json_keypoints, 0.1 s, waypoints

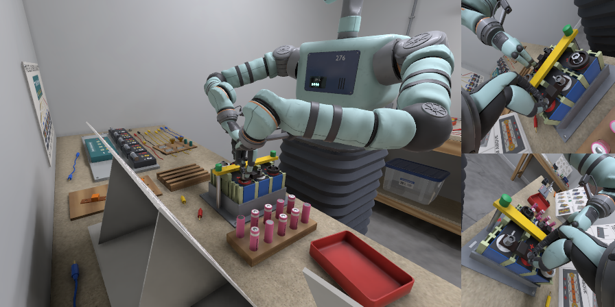R 417 -52 122, 0 -1 -100, 17 98 -1, 3, tips 12 28 104, 13 50 105, 6 37 58. L 470 54 122, 0 2 -100, 18 98 2, 1, tips 12 -30 104, 13 -50 105, 5 -37 57. Base. Camera 822 482 378, -54 -77 -34, -82 57 2
{"right": {"points": [417.3, -50.0, 241.7, 415.0, -62.8, 121.8, 419.0, -40.4, 121.5], "thumb": [12.3, 28.3, 103.9], "index": [13.2, 50.1, 104.9], "middle": [5.5, 37.1, 57.7]}, "left": {"points": [469.8, 52.4, 242.3, 471.9, 64.6, 122.5, 468.1, 43.9, 122.2], "thumb": [12.2, -30.1, 103.6], "index": [13.1, -50.5, 105.0], "middle": [5.5, -37.0, 57.5]}, "base": [0.0, 0.0, 0.000]}

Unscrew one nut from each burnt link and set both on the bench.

{"right": {"points": [417.6, -49.9, 241.7, 418.7, -61.7, 121.9, 416.6, -41.2, 121.6], "thumb": [13.1, 37.3, 100.9], "index": [14.2, 40.3, 101.0], "middle": [5.5, 37.0, 56.2]}, "left": {"points": [469.9, 54.5, 241.7, 469.0, 65.6, 121.8, 471.0, 45.4, 121.7], "thumb": [15.0, -43.7, 98.8], "index": [15.4, -36.9, 100.1], "middle": [5.4, -36.9, 56.0]}, "base": [0.0, 0.3, 0.000]}
